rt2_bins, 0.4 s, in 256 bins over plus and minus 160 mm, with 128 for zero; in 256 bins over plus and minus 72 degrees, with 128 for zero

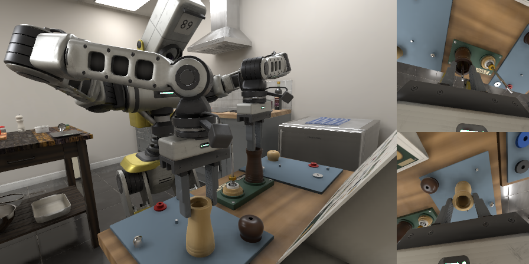R 518 -172 96, 1 0 -100, 2 -100 0, 46. L 408 105 128, 0 0 -100, 20 -98 0, 31. Base. Camera 792 -356 284, -81 56 -19, 58 81 -5

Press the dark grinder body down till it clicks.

0 128 128 128 128 128 128 172 129 127 139 128 127 128 183 128 128 128
